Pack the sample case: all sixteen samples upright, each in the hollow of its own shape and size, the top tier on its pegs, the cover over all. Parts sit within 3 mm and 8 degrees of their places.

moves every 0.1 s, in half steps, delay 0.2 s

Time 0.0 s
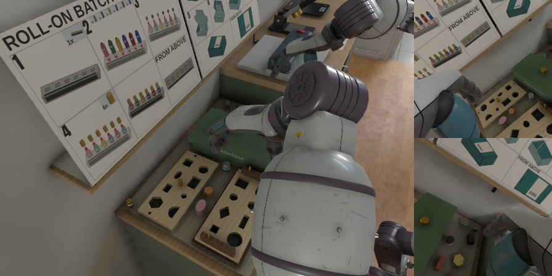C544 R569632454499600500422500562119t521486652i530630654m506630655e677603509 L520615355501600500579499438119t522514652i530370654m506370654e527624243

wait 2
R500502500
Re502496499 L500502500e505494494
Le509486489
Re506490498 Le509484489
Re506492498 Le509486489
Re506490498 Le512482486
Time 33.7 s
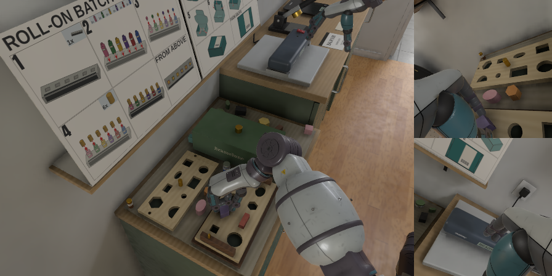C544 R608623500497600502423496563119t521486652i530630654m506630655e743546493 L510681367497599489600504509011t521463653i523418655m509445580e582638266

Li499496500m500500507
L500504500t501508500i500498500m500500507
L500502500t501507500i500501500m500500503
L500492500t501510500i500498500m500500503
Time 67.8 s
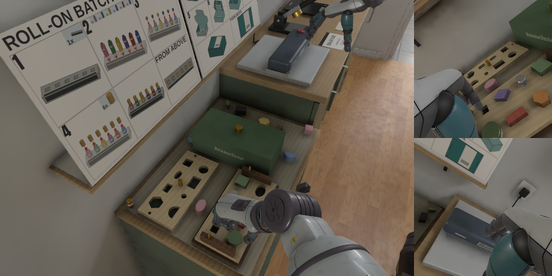C544 R608622500497600503423496563119t521486652i530630654m506630655e743546493 L513675346497600499582502443042t522484653i521400654m509445591e573603221

L465488540503562498500
L465492537503562498500
L464494536503560498500
L464498536503558498500
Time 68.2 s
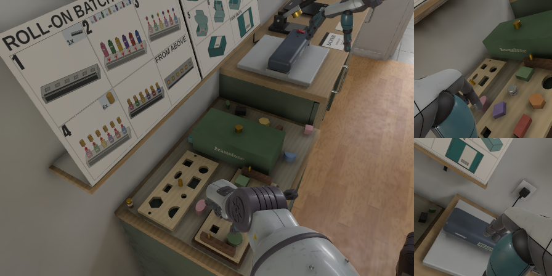C544 R608623500497600503423496563119t521486652i530630654m506630655e743546493 L507672354497600501551502414042t522485653i521400654m509446593e561593224

L465502537502558499500e466516559
L463506538500560497500e471534570
L465510540500560497500
L465516540500560497500
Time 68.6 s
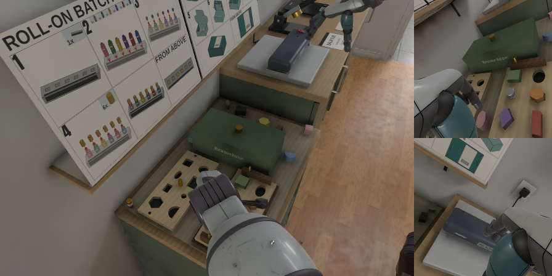C544 R607622500497600503423496563119t521486652i530630654m506630655e743546493 L500671361499600503512503401042t522485653i521400654m509446593e552590233

L466522542502558499500
L474526533502544499500
L483532522499528498500
L491524509497514500500
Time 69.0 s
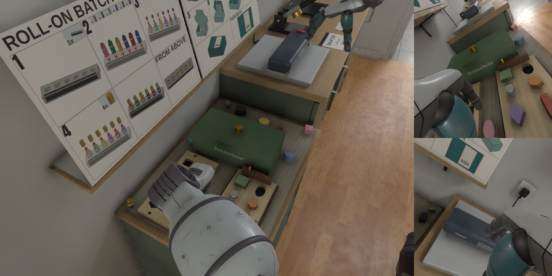C544 R607622500497600503423496563119t521486652i530630654m506630655e743546493 L493674369501600505471505404042t522485653i521400654m509446593e547599251

hold
hold
hold
L500512500t500498500i500501500
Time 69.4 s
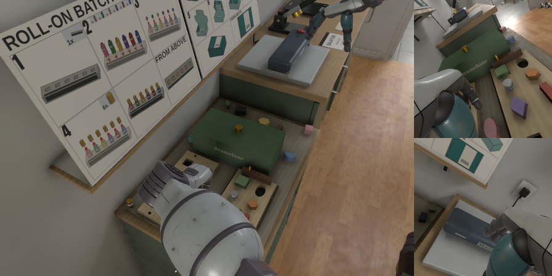C544 R607623500497600503423496563119t521486652i530630654m506630655e743546493 L491678371502600504462504408042t522485653i521400654m509446593e545602260

L500524500t500495500i500505500
L500530500t500495500
L500526500t500495500i501505500
L500520500500500503500t500496500i501505500
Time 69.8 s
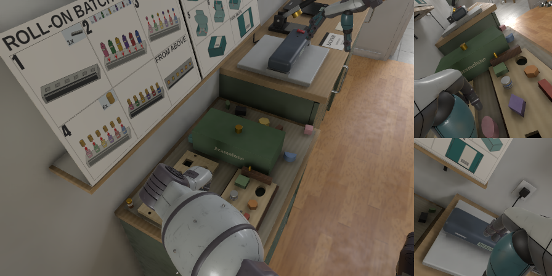C544 R608623500497600502423496563119t521486652i530630654m506630655e743546493 L491681371502600503462504407038t522482653i521402654m509446593e545603261

L502514499
L502506499t500497500i500504500
Lt500497500i500504500
L500502500t500497500
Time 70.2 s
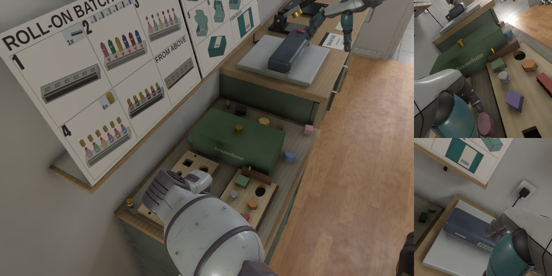C544 R608623500497600503423496563119t521486652i530630654m506630655e743546493 L491685371501600503462503407030t521478653i522408654m509446593e546605262

Lt500497500i500503500
Lt500497500i500504500
Lt500497500
Lt500499500i500501500
Lt500496499i500503499m500500498
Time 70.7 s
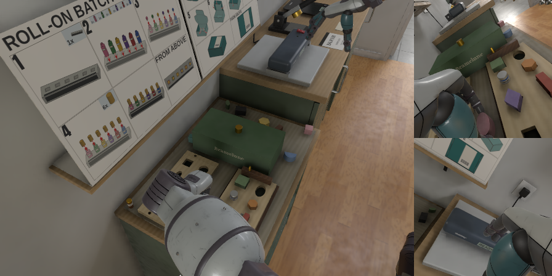C544 R608623500497600503423496563119t521486652i530630654m506630655e743546493 L491685371501600503462503407025t521474653i522412654m509446593e546605262

Lt501492499i501507499m500501496
Li501508499
Lt501491499i501509499m500500496
Lm500500496
Lm500500496
L500498500i501509498m500500496
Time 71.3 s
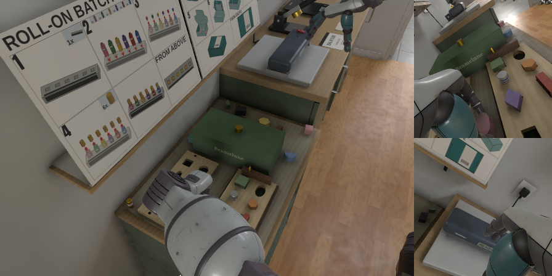C544 R608623500497600503423496563119t521486652i530630654m506630655e743546493 L491685371501600503462503407023t521473653i522413655m509447588e546605262

L500494500500500497500m500500496
L498490501500498497500
L498492501502484499500t500490499m500499497
L500494500500470500500
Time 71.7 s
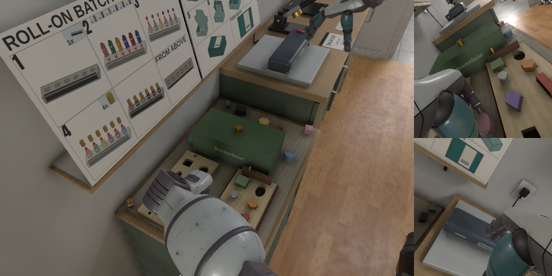C544 R608623500497600503423496563119t521486652i530630654m506630655e743546493 L492684371502600503462504407023t521473653i522414654m509447583e546605262

L500498497500462500500
L500496500501460502500t501490498m500499498e510488459
L500500500501458502500
L501500502501460502500
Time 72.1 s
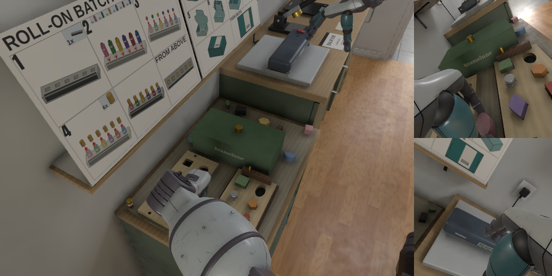C544 R607623500497600502423496563119t521486652i530630654m506630655e743546493 L491683371502600503479504402023t521473653i522413654m509446580e548604257

L501502502502460499500
L503504500502462499500
L500504500501476502500
hold
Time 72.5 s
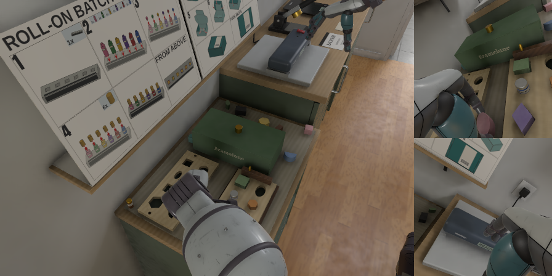C544 R607623500497600502423496563119t521486652i530630654m506630655e743546493 L491684371501600503508503400023t521473653i522413654m509445579e550603251

L500500500
hold
L500500500500500500500t501493499i501507499
L500504500t500498500i500502500
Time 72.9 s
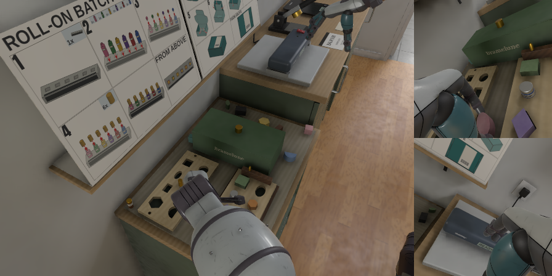C544 R608623500497600503423496563119t521486652i530630654m506630655e743546493 L491684371500600504518504402023t521473653i522413654m509445579e551603249

L500508500t500501500i500499500
hold
Lt500501500i500499500
Lt500501500
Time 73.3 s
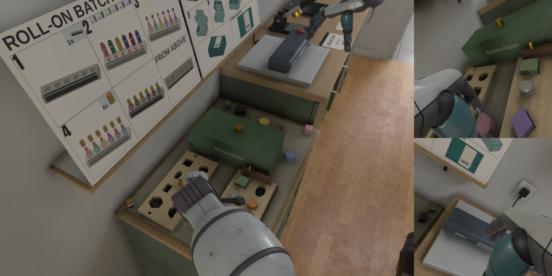C544 R608623500497600503423496563119t521486652i530630654m506630655e743546493 L491685371500600504518504402025t521474653i522412655m509445579e551603249

Lt500503500i499497500
Lt500503500
Lm500500502
L500498500i500498500m500501507
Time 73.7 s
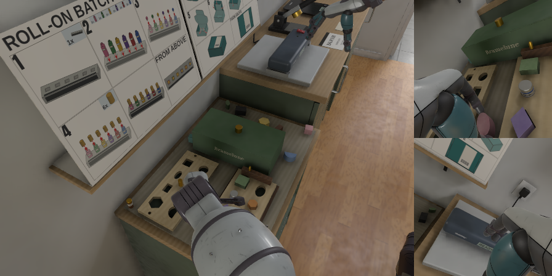C544 R608623500497600503423496563119t521486652i530630654m506630655e743546493 L491685371500600504518504402028t521476653i522410655m509445579e551603249

L500488500m500500507
L501478502500498500500t501500500m500500507
L501472502500488500500m499500507
L501474502500478500500m499501506
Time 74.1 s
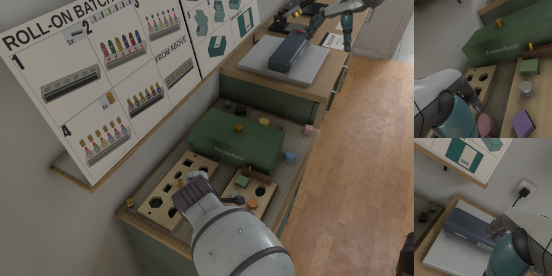C544 R607623500497600502423496563119t521486652i530630654m506630655e743546493 L491684371500600504518504402031t521477653i522407655m509445585e551603248

L501480502500464500500m500500504
L501486502500452500500m500500502
L503492500500444500500
L501494502500444500500e528534497
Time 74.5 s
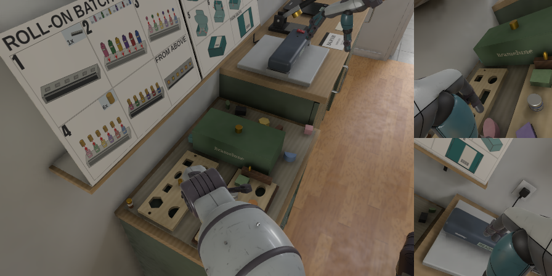C544 R608623500497600502423496563119t521486652i530630654m506630655e743546493 L491679371499600504537504407031t521477653i522407655m509446592e551601246

L500498500498444501500
L500502500498442501500
L500502500500442503500
L500502500500442503500e533554533
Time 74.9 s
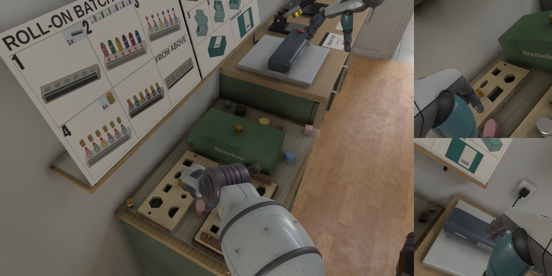C544 R608623500497600502423496563119t521486652i530630654m506630655e743546493 L491678372499600503570503428031t521477653i522407655m508446592e556607245

L500502500497442502500
L501502502497442502500
L503504500497444500500
L503502500497444500500
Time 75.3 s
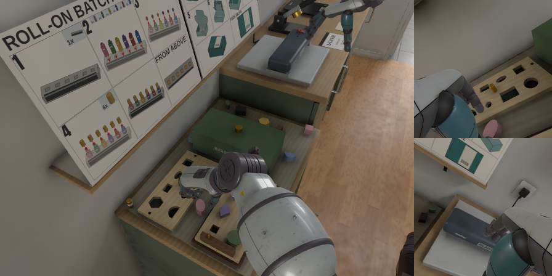C544 R608622500496600503423496563119t521486652i530630654m506630655e743546493 L491678372497600502592503462031t521477653i522407655m508446592e563618251

L501498502496444501500e516540564
L503500500496448501500
L500502500496458501500
L503508500497472500500
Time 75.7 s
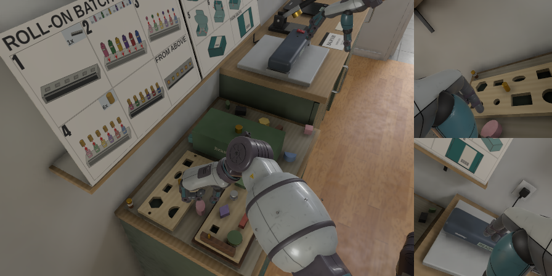C544 R608623500497600503423496563119t521486652i530630654m506630655e743546493 L492678372497600501600503500031t522477653i522407655m508446592e568628262

L501508502497486500500
hold
hold
hold
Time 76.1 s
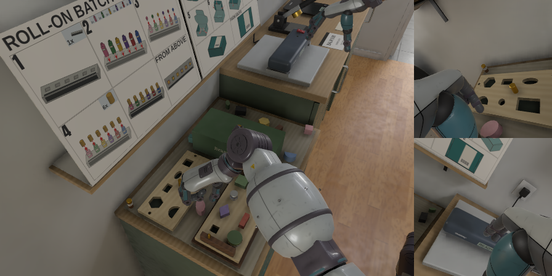C544 R608623500497600503423496563119t521486652i530630654m506630655e743546493 L492678372497600499598503517031t522477653i522407655m508446592e571632270

L502512499t500496500i500504500
L502524499t500495500i500505500
L503530498498502501500t500495500i501505500
L500526497t500496500i501506500
L500520497t500496500i501505500
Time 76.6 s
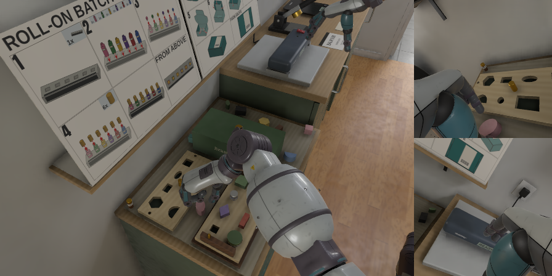C544 R608623500497600503423496563119t521486652i530630654m506630655e743546493 L492681372497600499599503517026t522475653i522410655m508446592e571633271

L500514500t500496500i500505500
Lt500496500i500505500
Lt499496500i500505500
Lt499495500i500505500
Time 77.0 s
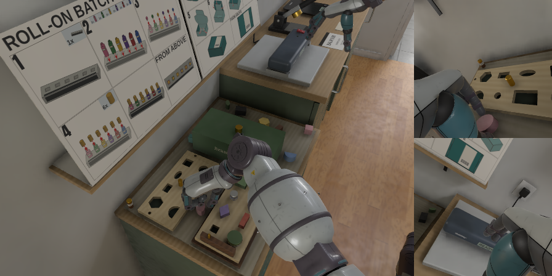C544 R607623500497600503423496563119t521486652i530630654m506630655e743546493 L492685372496600498599504516019t522470653i523416655m508446592e572634271

Lt500495500i501505500
Lt500499500i500502500
Lt501496499i501505499m500500499
Lt501493498i501508498m500500496
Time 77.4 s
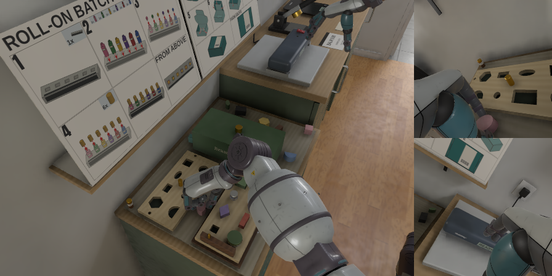C544 R608623500497600503423496563119t521486652i530630654m506630655e743546493 L492685372496600498599504516012t521466654i523420655m508446592e572634271

L499492498t501491497i501510497
L500482500i501509497m500500496
L507464503500502500500t501489498i502510497m500500496e489490491
L519452506500508500500m500500496
L540446511500516500500m500500496
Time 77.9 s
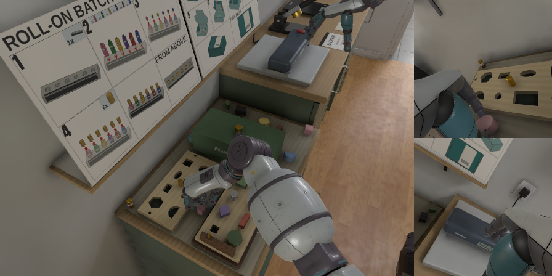C544 R607623500497600502423496563119t521486652i530630654m506630655e743546493 L492684372496600498599504516011t521466653i523422655m508446588e572633270

L564450518500524500500
L584464521499530498500i501510498m500500496
L596476525499532498500e510494466
L601490529500532497500m500500497e511496467
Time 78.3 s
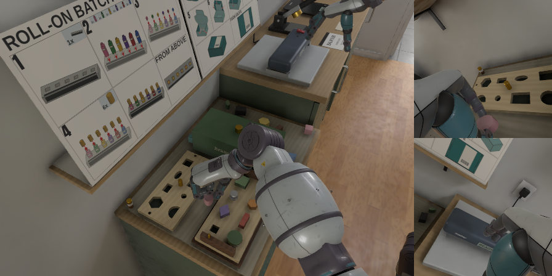C544 R607623500497600502423496563119t521486652i530630654m506630655e743546493 L500674374496600499600504506011t521465653i524422655m509446584e571631266

L601496529502534499500m500499498
L603502527500536497500
L599504525500540497500
L579512522500540497500
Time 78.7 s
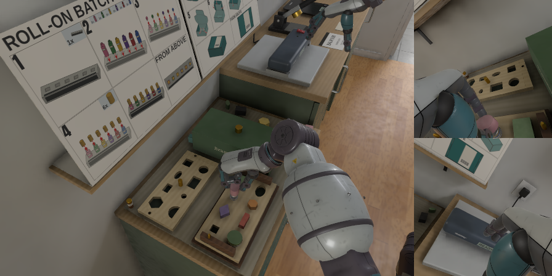C544 R608623500497600502423496563119t521486652i530630654m506630655e743546493 L520671379495600499598504483011t521465653i524422655m509445580e573631260

L556522514502536499500
L530532508502526499500
L512536504500514497500e498492487
L501526502500506497500
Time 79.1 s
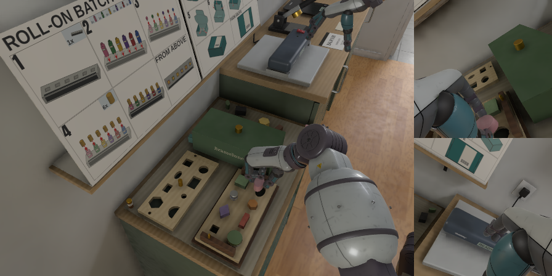C544 R608622500497600502423496563119t521486652i530630654m506630655e743546493 L536673383496600500591504458011t521465653i524422655m509445579e575630254

hold
hold
hold
L497506500503496500500
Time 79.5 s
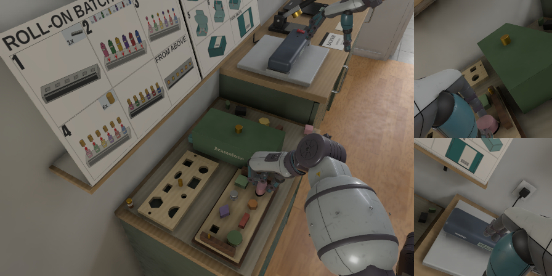C544 R607623500497600503423496563119t521486652i530630654m506630655e743546493 L538678383497600501587503452011t521465653i524422655m509445579e575629253

L496510501503494500500
L497512500
L500510500
L500510500
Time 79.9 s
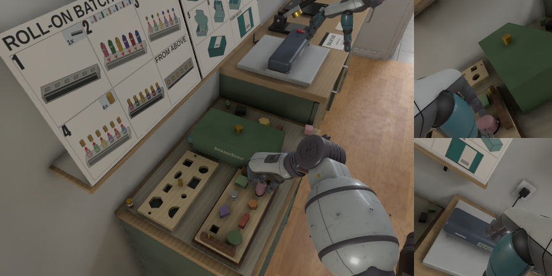C544 R608623500497600502423496563119t521486652i530630654m506630655e743546493 L538679383497600502588504454011t521465653i524422655m509445579e576629253

L500510500
hold
hold
hold
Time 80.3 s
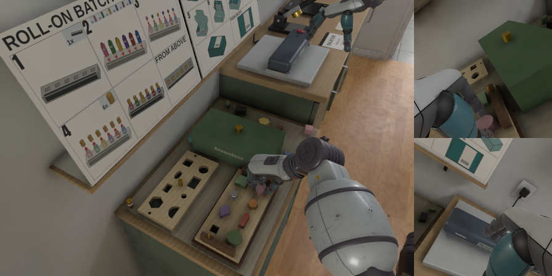C544 R608623500497600503423496563119t521486652i530630654m506630655e743546493 L537681383497600502589504454011t521465653i524422655m509445579e577630253

L500502500t502492498i501508498
Lt500497499i500503499
Lt500501500i500499500
hold
L500502500t500501500
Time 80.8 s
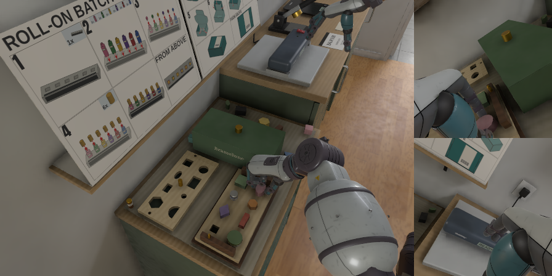C544 R608623500497600503423496563119t521486652i530630654m506630655e743546493 L537681383497600502589504454012t521465653i524421655m509445579e577630253

Lt500502500i500499500
Lt500504500i500497500
Lt500507500i499493499m500501504
Lt500507500i499495499m500500507
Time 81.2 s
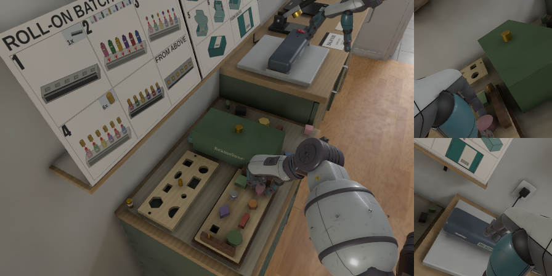C544 R608623500497600502423496563119t521486652i530630654m506630655e743546493 L537681383497600502589504454014t521466653i524419656m509445579e577630253

Lt500507500i499498499m500500507
Lt500506500i499499500m500500508
L500490500t500509500i499496500
L502476499t500510501m500501504
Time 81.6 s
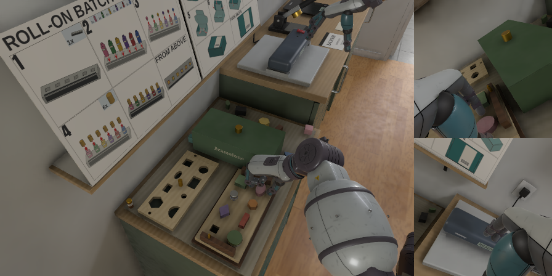C544 R608623500497600502423496563119t521486652i530630654m506630655e743546493 L537681383497600502589504454021t521471653i523414654m509445586e577630253

L500456500500504500500t500504501m500500503
L502444503498512501500t500497500
L506438513498528501500t500494500
L515440521497542502500e448458493
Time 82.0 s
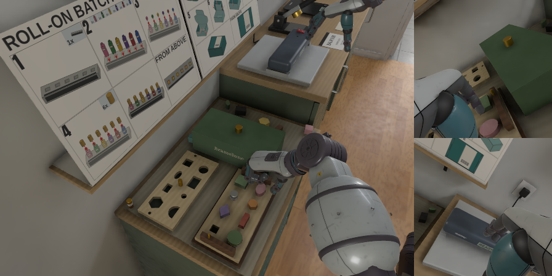C544 R608623500497600503423496563119t521486652i530630654m506630655e743546493 L538675383497600502588504452031t521480654i522410655m509446592e576629252

L524452534497550502500e447456498
L537466545497556502500e453466509
L546476558498558501500e460478526
L557488570498558501500e466490542
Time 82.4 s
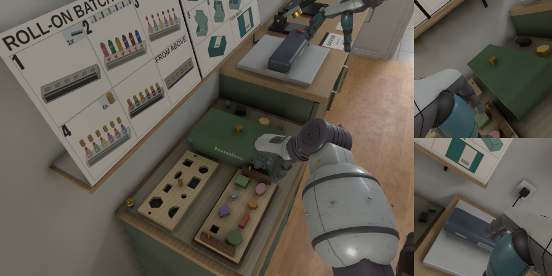C544 R607623500497600503423496563119t521486652i530630654m506630655e743546493 L541664388495600500570504429026t521474653i522410655m509446593e567622252

L564492580498556501500e469496556
L566498583500556503500
L566508578500556503500
L559516573500558503500
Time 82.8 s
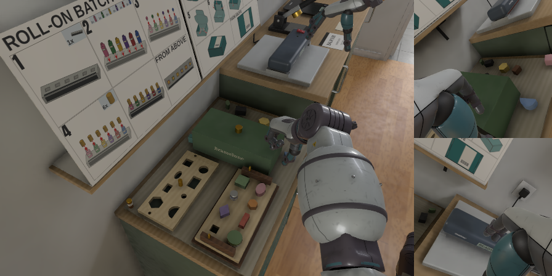C544 R607622500497600503423496563119t521486652i530630654m506630655e743546493 L553662402493600500537503407026t521474653i522410655m509446593e560619260

L551524562501558502500
L540534550501556502500
L528548532501550502500
L518558522501542502500
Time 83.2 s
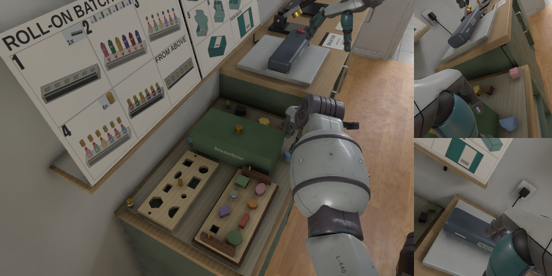C544 R608623500497600503423496563119t521486652i530630654m506630655e743546493 L564665415490599503497503400026t521474653i522410655m509446593e554619273

L508560511502526499500
L503552505502514499500
L500530500
L502512499
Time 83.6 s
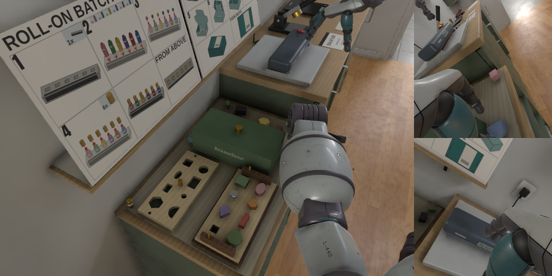C544 R607623500497600503423496563119t521486652i530630654m506630655e743546493 L567676419490599505472503404026t521474653i522410655m509446593e552617278

hold
hold
L500512500t500499500i500501500
L502524499499500498500t500495500i500505500
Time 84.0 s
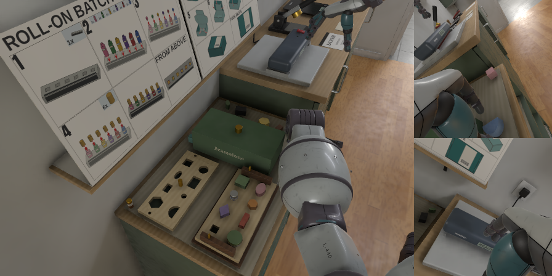C544 R608622500497600503423496563119t521486652i530630654m506630655e743546493 L568679419490599506471503404026t521474653i522410655m509446593e552618278

L502530496
L500526497t500495500i501505500
L500518500t500495500i501505500
L501512502t500495500i501505500
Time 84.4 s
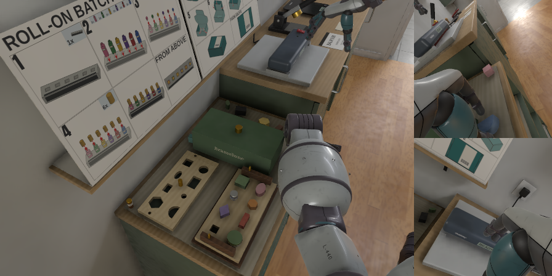C544 R608623500497600502423496563119t521486652i530630654m506630655e743546493 L568683419491599505471502404020t521470653i522414655m509446593e553619278

Lt500495500i500504500
L500504500t500496500i500504500
Lt500495500i500504500
Lt500495500i501505500
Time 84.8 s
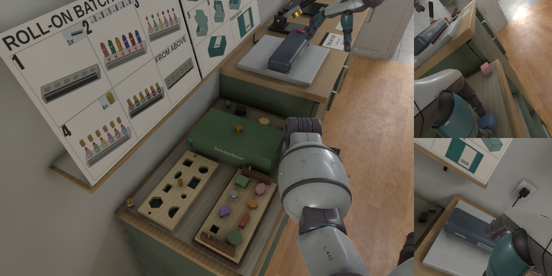C544 R608623500497600503423496563119t521486652i530630654m506630655e743546493 L568686419491599506471503404012t522464653i523419655m509446593e554620278

Lt500499500i500501500
Lt500497499i500503499m500500499
L500498500t501493498i501507498m500500496
L500492500t501491497i502509497
